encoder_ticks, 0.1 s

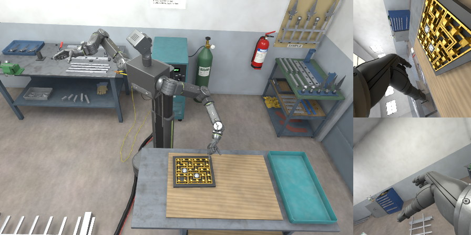R joints 36 113 -1 139 -130 68 -26, 439 -358 672, 94 24 -23, 28 -95 14, 81, tips 13 -10 103, 18 89 104, 3 90 105, -11 90 102, -24 88 86. L joints -62 21 61 95 -59 36 42, 124 656 170, 37 70 -61, -88 47 0, 52, tips 12 5 105, 12 -83 105, 5 -36 62, -8 -34 55, -18 -33 50. Torso joints 916. Base. Camera 1022 941 1446, -58 -40 -71, -60 80 4
2460,3329,2034,3627,571,2820,1751,81,13,-10,103,18,89,104,3,90,105,-11,90,102,-24,88,86,1344,2290,2740,3125,1371,2456,2529,52,12,5,105,12,-83,105,5,-36,62,-8,-34,55,-18,-33,50,916,0,0,2048

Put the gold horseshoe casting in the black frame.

done
